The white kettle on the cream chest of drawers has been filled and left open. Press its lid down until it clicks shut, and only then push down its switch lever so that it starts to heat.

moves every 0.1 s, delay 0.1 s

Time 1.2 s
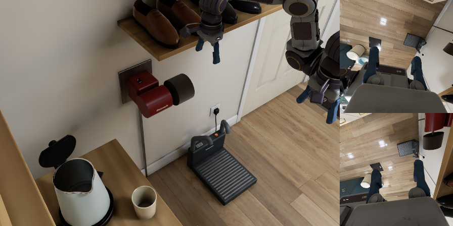C547 R533652458500600500442500581072e592597451 L593639383500600500442500581072e658594379

hold
B503500500
B511500500
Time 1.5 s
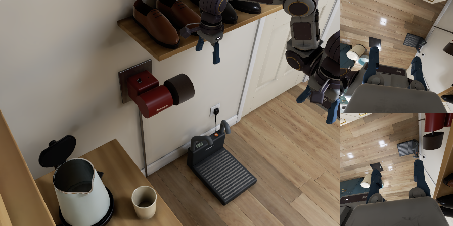C547 R533652458500600500442500581072e592597451 L593639383500600500442500581072e658594379

B521500500
B532500500
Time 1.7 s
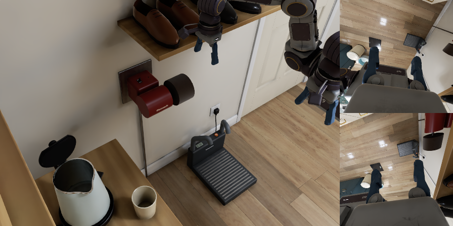C547 R531652456500600500442500581072e590597450 L591640382500600500442500581072e657594378

B542500500
B550500500
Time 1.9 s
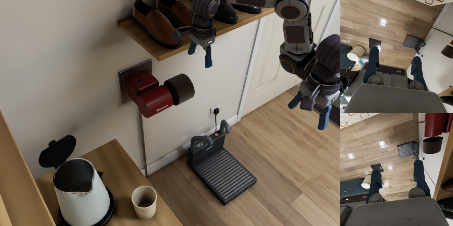C547 R525652452500600500442500581072e585597446 L585640377500600500442500581072e651594374

B556500501
B561500501
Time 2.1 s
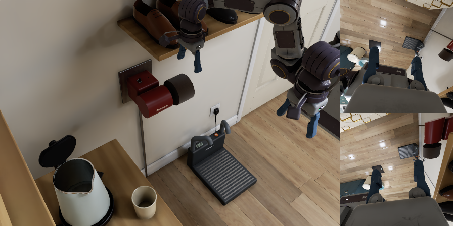C547 R515652445500600500442500581072e576597440 L575639370500600500442500581072e643594368

B564500500
B566500500
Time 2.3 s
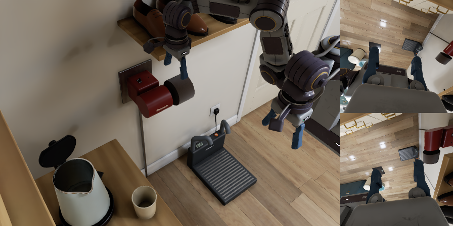C547 R504652437500600500442500581072e565597432 L564639362500600500442500581072e632594360

B566500500
B564500500
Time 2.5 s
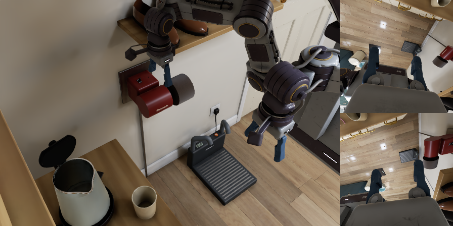C547 R492652428500600500442500581072e554597423 L552639354500600500442500581072e620594352

B560500500
B555500501
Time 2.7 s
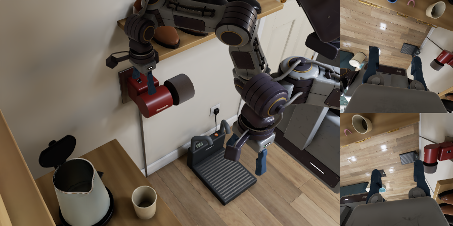C547 R481652420500600500442500581072e542597415 L540639346500600500442500581072e608594343

B548500501
B539500500
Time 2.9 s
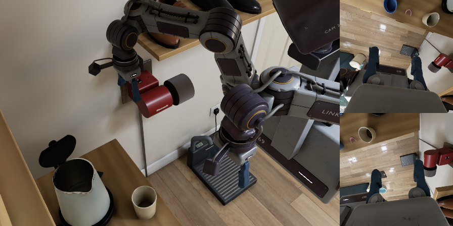C547 R471652413500600500442500581072e532597408 L531639338500600500441500581072e598594336

B530500500
B520500500
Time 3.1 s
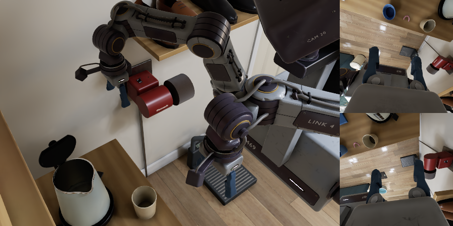C547 R464652408500600500442500581072e524597402 L524639334500600500441500581072e591594331

B510500500
hold
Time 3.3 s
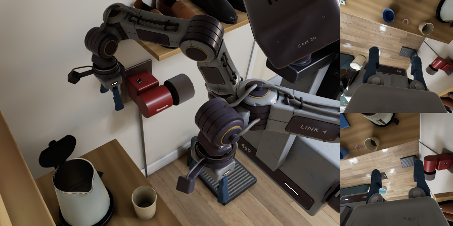C547 R461652406500600500442500581072e520597400 L521639331500600500441500581072e587594328

hold
hold
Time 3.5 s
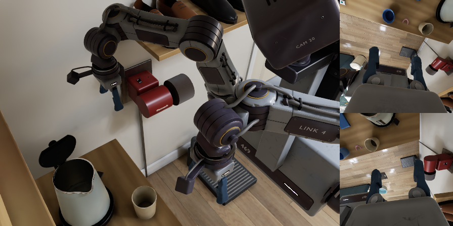C547 R461652406500600500442500581072e520597399 L521639332500600500441500581072e586594327

hold
R488504500497498503460
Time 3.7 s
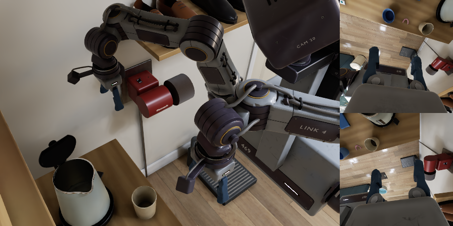C547 R462652406500600500442500581072e520597399 L521639332500600500441500581072e586594327

R474509499494496506460
R457516498491493509460
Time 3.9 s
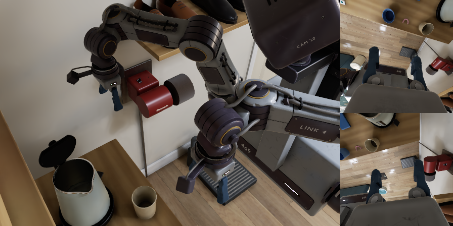C547 R460652406499600498441500581071e520597399 L521639332500600500441500581072e586594327

R445520497488491512460
R438524495486490514460
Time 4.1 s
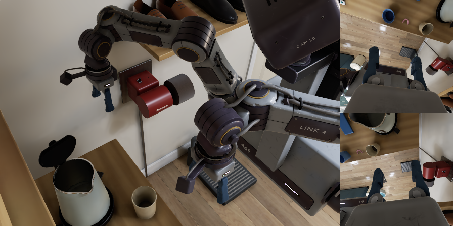C547 R453655406494600493438502578057e516599401 L521639332500600500441500581072e586594327

R434525492484490516460
R434527487484490517460
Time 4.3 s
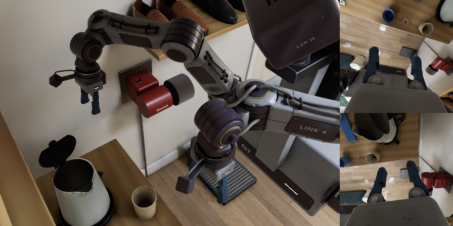C547 R443659405488598485433503574040e509601404 L521639332500600500441500581072e586594327

R435527483484490517465
R438527476484489517500
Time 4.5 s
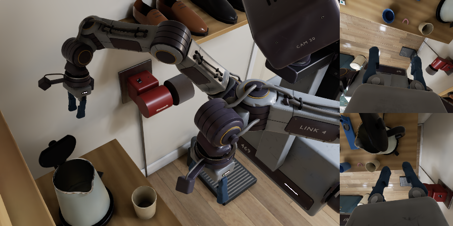C547 R432663403481595476429503570022e503606409 L521639332500600500441500581072e586594327

R442527472484490517500
R453523470486491515500
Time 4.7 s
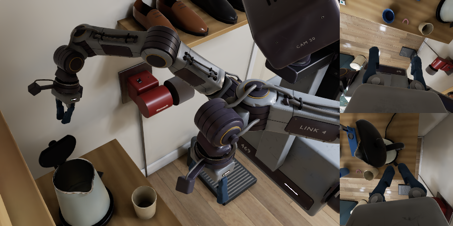C547 R423667399475591467424503565004e496611412 L521639332500600500441500581072e586594327

R465518472488493512500
R478511480492496508500
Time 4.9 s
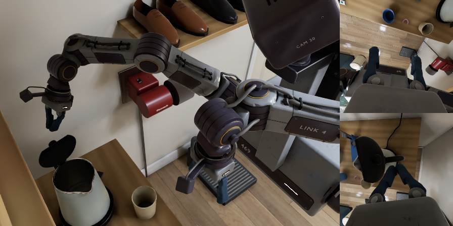C547 R415671394470586459421502561000e491618415 L521639332500600500441500581072e586594327

hold
hold
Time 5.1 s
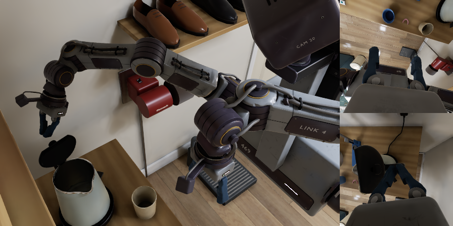C547 R412673391468583455419501559000e488622416 L521639332500600500441500581072e586594327

R498500499499500502500
hold
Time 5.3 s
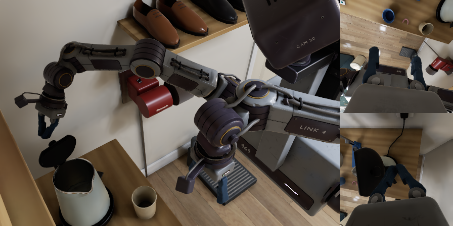C547 R411673391467582454419501559000e488623416 L521639332500600500441500581072e586594327

hold
R500500500
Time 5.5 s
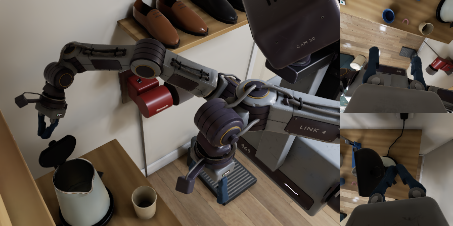C547 R411673391466582454419500559000e488623416 L521639332500600500441500581072e586594327

R501500498
R508500492
